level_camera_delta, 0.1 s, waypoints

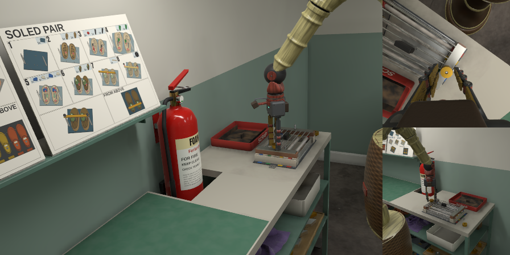R 287 559 1374, 0 100 0, 5 0 -100, 44. Base. Camera 645, -3 32 95, 100 9 0

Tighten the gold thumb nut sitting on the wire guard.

R500499499501387499500 B500500500
